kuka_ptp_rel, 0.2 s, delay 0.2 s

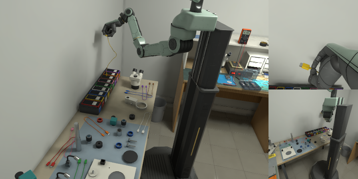R joints 65 59 78 48 -108 6, 528 -509 1248, 29 48 -83, 86 -52 0, 0, tips 22 46 129, 25 63 131, 8 53 80, -13 50 71. Torso joints 665. Base. Camera 472 1134 1745, -10 -85 -52, -99 8 6

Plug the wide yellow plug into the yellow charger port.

PTP_REL {A1 2.28, A2 -6.00, A3 7.57, A4 -0.03, A5 -1.61, A6 -0.33}
SET_middle({middle_x 0.0, middle_y 0.0, middle_z 1.2})
